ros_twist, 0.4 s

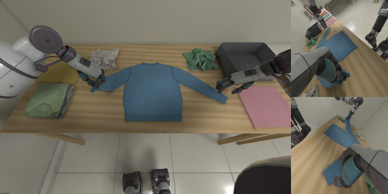R 497 -514 852, 1 0 -100, 26 97 0, 56, tips 21 19 153, 30 96 154, 6 96 154. L 567 214 919, 3 17 -98, 7 98 17, 0, tips 20 -46 154, 28 -64 155, 6 -61 154. Base. Head -6 60. Camera 201 -7 1380, 50 -5 -86, -11 -99 0

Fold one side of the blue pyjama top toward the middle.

right_twist: {linear: {x: 0.000, y: 0.000, z: 0.000}, angular: {x: 0.00, y: 0.00, z: 0.00}}
right_gripper: {position: 0.056}
right_thumb: {thumb_x: 0.000, thumb_y: 0.000, thumb_z: 0.000}
right_index: {index_x: 0.000, index_y: 0.000, index_z: 0.000}
right_middle: {middle_x: 0.000, middle_y: 0.000, middle_z: 0.000}
left_twist: {linear: {x: -0.022, y: -0.119, z: 0.039}, angular: {x: 0.12, y: -0.01, z: -0.05}}
left_gripper: {position: 0.000}
left_thumb: {thumb_x: 0.000, thumb_y: 0.000, thumb_z: 0.000}
left_index: {index_x: 0.000, index_y: 0.000, index_z: 0.000}
left_middle: {middle_x: 0.000, middle_y: 0.000, middle_z: 0.000}
cmd_vel: {linear: {x: 0.000, y: 0.000}, angular: {z: 0.000}}
head: {pan: 0.00, tilt: 0.00}
